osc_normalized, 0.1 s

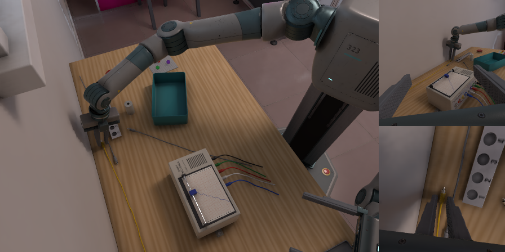R 665 -695 31, 20 -11 -97, -87 44 -23, 19. L 616 31 287, 17 -97 -16, -98 -18 6, 128. Base. Camera 892 -102 948, -44 -32 -84, -57 82 -1

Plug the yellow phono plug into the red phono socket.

[0.005, -0.003, -0.021, 0.005, 0.001, -0.001, 0.71, 0.000, 0.000, 0.000, 0.000, 0.000, 0.000, -1.00, 0.000, 0.000, 0.000]
